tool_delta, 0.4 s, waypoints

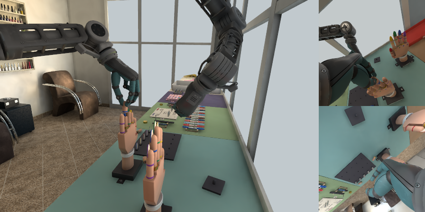R 89 195 675, -22 32 92, -50 77 -39, 14, tips 15 26 124, 15 68 125, 6 43 74, -10 40 66. L -106 157 581, -2 100 0, -98 -1 17, 3, tips 15 -38 124, 23 -56 126, 6 -56 125, -10 -42 56. Camera 425, 1 28 96, 100 -2 0

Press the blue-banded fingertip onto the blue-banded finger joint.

R500500500500500500499t500500500i500499500m500500500r500500500 L500500507500500499497t501489496i499507498m500507497r500500500
